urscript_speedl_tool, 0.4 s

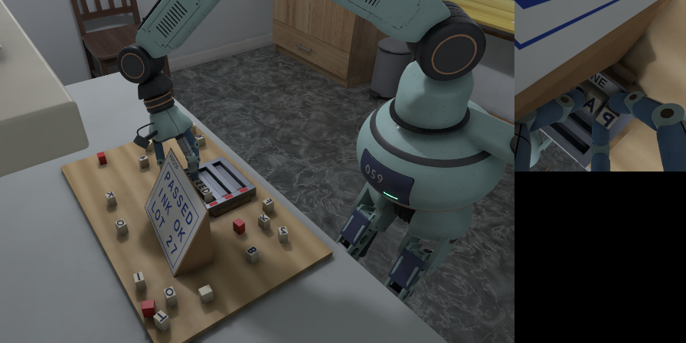R -155 574 723, 31 92 -24, -52 37 77, 26, tips 0 -25 146, 16 9 147, -16 10 147. Base. Camera 1429, 0 62 78, 100 0 0

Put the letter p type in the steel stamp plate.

speedl(in_tool([0.000, 0.000, 0.000, 0.00, 0.00, 0.00]), a=5)
rq_move(196)
set_thumb([0.000, 0.000, 0.000])
set_index([0.017, 0.005, 0.000])
set_middle([-0.019, 0.006, 0.002])
set_base([0.000, 0.000, 0.000])
